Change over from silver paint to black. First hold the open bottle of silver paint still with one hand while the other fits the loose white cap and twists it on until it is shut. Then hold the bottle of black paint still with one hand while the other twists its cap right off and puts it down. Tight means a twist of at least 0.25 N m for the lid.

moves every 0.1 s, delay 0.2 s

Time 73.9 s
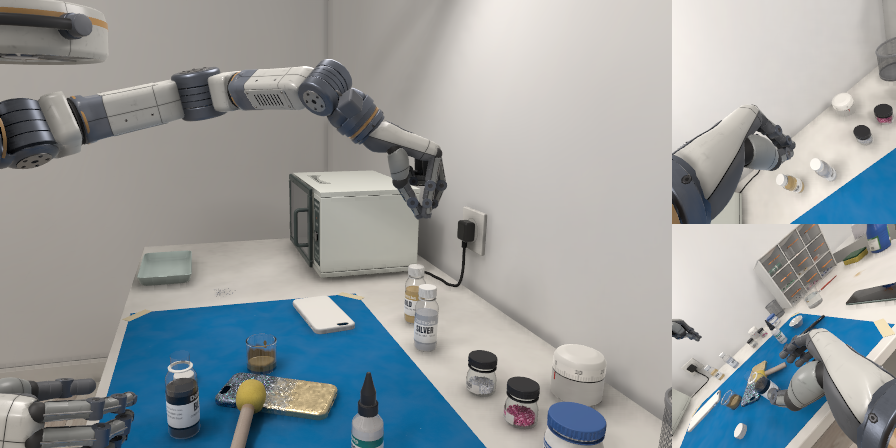C513 R445570370557526578581496442050t515514624i521579626m504580625r487580621l472581610e331570337 L536538444520598502402520494000t515459624i523452625m506450625r490459562l479461556e446497482

L523523514500503499500t501496499i501499500
L514535506500504499500
L507542502500504500500
L503544501500504500500i500498500
L502541501500504499500
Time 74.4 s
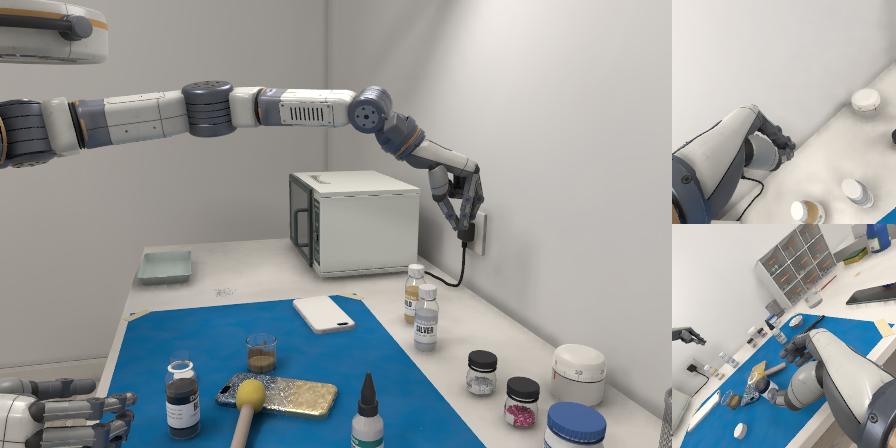C513 R445570370557526578581496442050t515514624i521579626m504580625r487580621l472581610e331570337 L551550455521598500402521501000t514460624i523453625m506451625r490458561l479460555e452506473

L502533500500503499500
L501524500500503500500
L500514499
L500508500
Lt500496498
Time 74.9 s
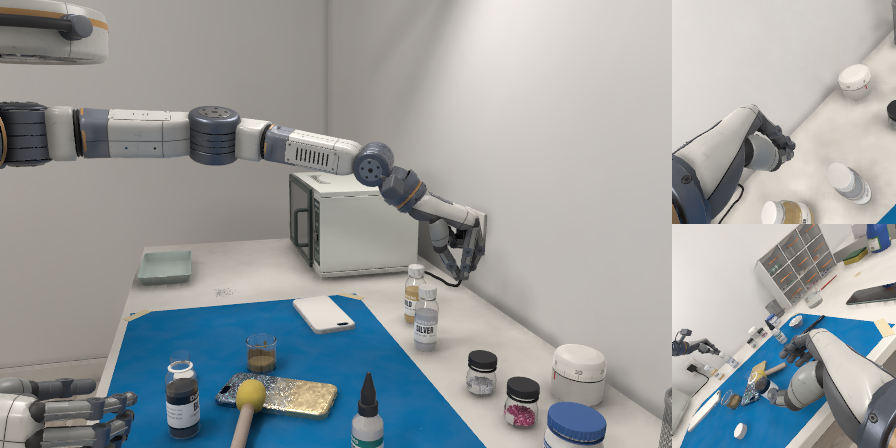C513 R445570370557526578581496442050t515514624i521579626m504580625r487580621l472581610e331570337 L552567455521598499402521507000t514460624i523452625m506451625r490458561l479460555e453514471

Li501498500
hold
hold
L500493500t500497499i501495501
L499485499t500503500i502491502m501494501r500501501l500500501e500488504
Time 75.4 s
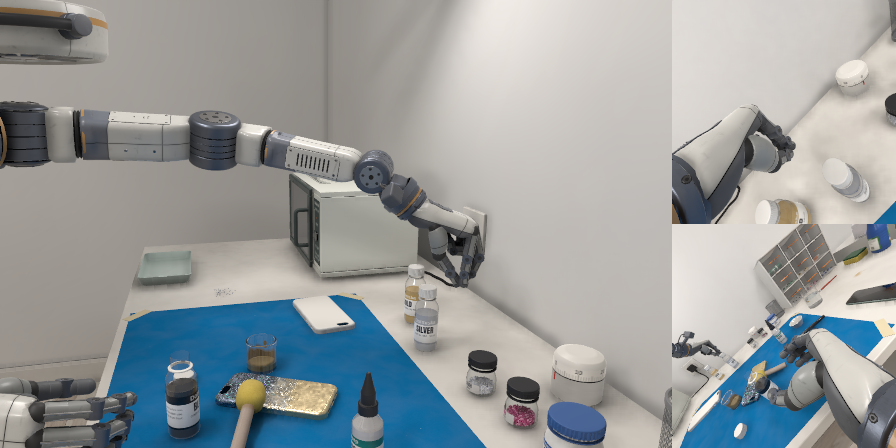C513 R445570370557526578581496442050t515514624i521579626m504580625r487580621l472581610e331570337 L552569455521598499402521508000t514460624i523452625m506451625r490458561l479460555e453515470

L495477496500498501500t500516501i503480502m501481502r500500502l500500502
L488473492500496501500t500525501i501473501m501476502r500500502
L478478484500496501500t500521500i500477499m499483499r500500502l500500502
L470485479500496502500i499485499m499487499r500500502l500500502
L464491474499496502500i499494499
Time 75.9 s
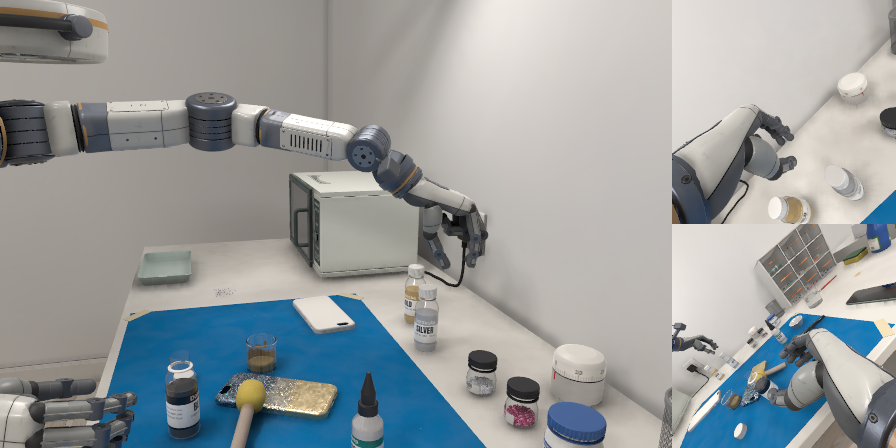C513 R445570370557526578581496442050t515514624i521579626m504580625r487580621l472581610e331570337 L549559453520598500402520504032t514478625i525431627m507431626r490459563l479460557e452508474

L460495471499495502500t501501500i499499499r500500502
L458498469500495502500m500499500l500501501e492491510
L458501468500496502500r500501501
L458502468500496503500
L457503469499495503500
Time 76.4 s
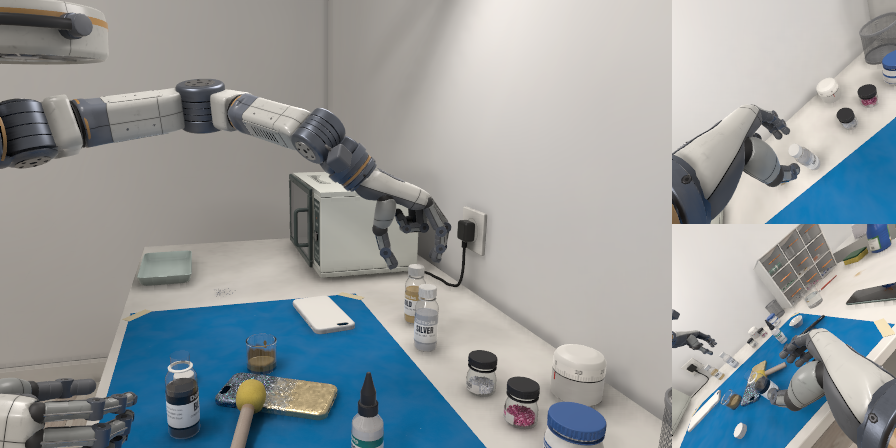C513 R445570370557526578581496442050t515514624i521579626m504580625r487580621l472581610e331570337 L525555437518598501402518495047t515485624i524423625m506422625r490459566l478461559e445501485

L456503468500495503500
L457503468500496503500
L457502467500496503500e508491483
L456503468500495503500e510489477
L456503468500495503500e511491474
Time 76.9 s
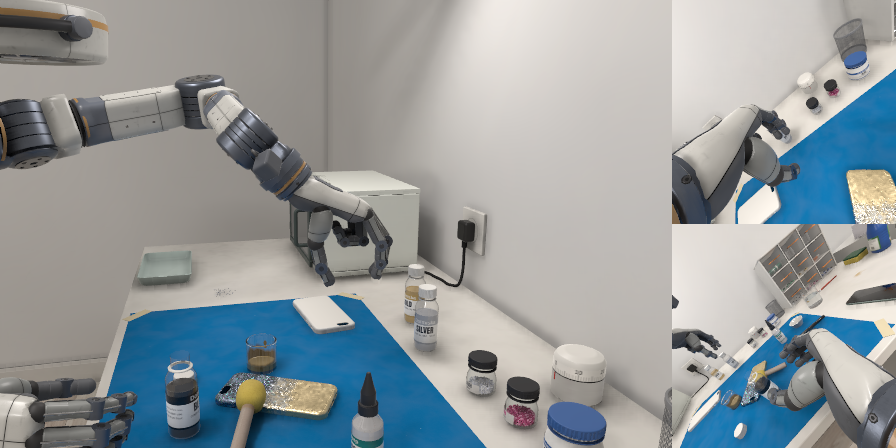C513 R445570370557526578581496442050t515514624i521579626m504580625r487580621l472581610e331570337 L505556422515599502402515488047t515485624i524423625m506422625r490460566l478461559e446500482

L458503469500496503500e511493470
L457502468500496502500e510491467
L457502469499495502500e509492462
L458503470499495502500e508495460
L460504471500496503500e506497459
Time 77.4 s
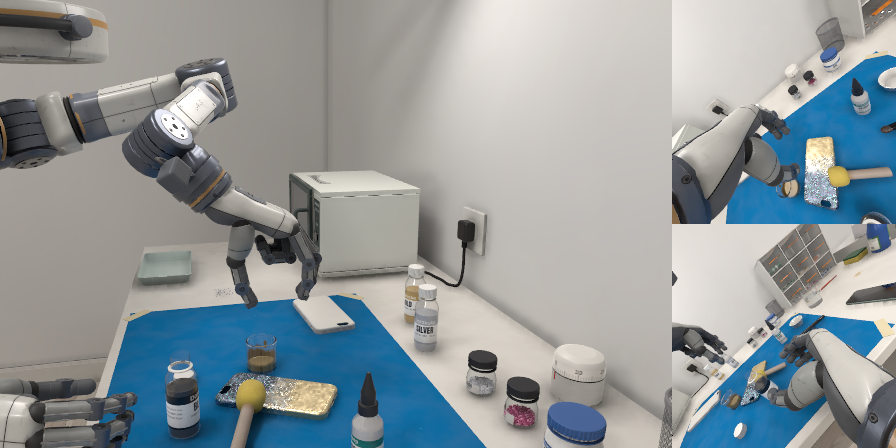C513 R445570370557526578581496442050t515514624i521579626m504580625r487580621l472581610e331570337 L478557404511599502403512478047t515485624i524423625m506422625r490460566l478461559e453494464

L463506473500496503500e504500460
L468508476499495502500e502502463
L476508482499495502500e499499469
L485506488499496502500e497494479
L492503494500497501500e497493487
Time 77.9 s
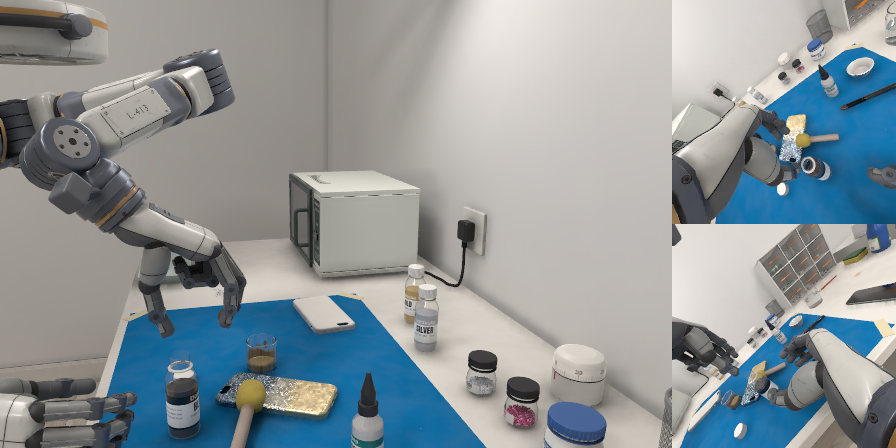C513 R445570370557526578581496442050t515514624i521579626m504580625r487580621l472581610e331570337 L461560392508600502405508470047t515485624i524423625m506422625r490460566l478461559e454493446

hold
hold
L500508500t500498500i500502500m500502500
L500515499t500495500i500505500m500505500
L500517499
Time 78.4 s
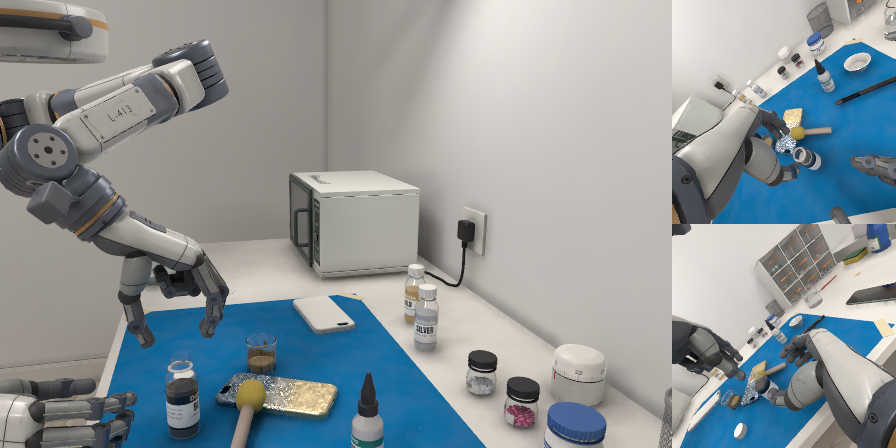C513 R445570370557526578581496442050t515514624i521579626m504580625r487580621l472581610e331570337 L457562390507600503406507467047t515484624i524423625m506423625r490460566l478461559e453492439

L501514500t500495500i500505500m500505500
L500509500t500496500i500504500m500505500
L500503500t500496500i500504500m500505500
L500500500t500496500i500504500m500505500
Lt500496500i500504500m500505500
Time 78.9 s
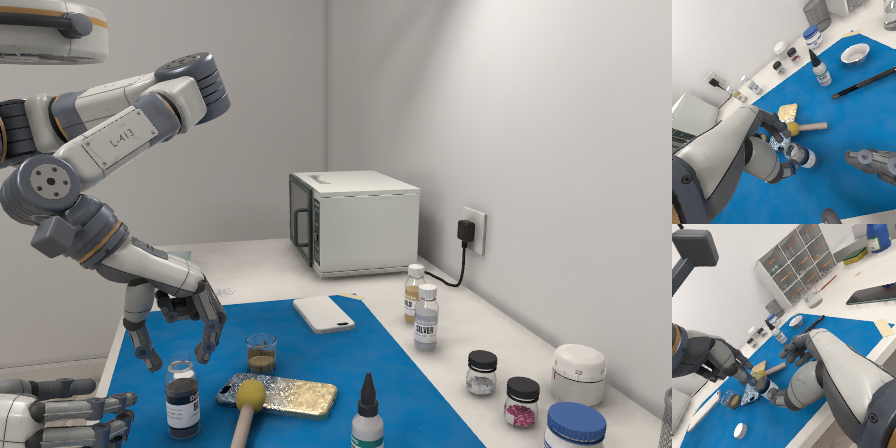C513 R445570370557526578581496442050t515514624i521579626m504580625r487580621l472581610e331570337 L457569389507600503406507467032t515478624i524430625m506431625r490460566l478461559e454496438

Lt500496500i500504500m500505500
Lt500496500i500504500m500505500
Lt500496500i500505500m500505500
Lt500495500i500505500m500505500
Lt500495500i500505500m500505500
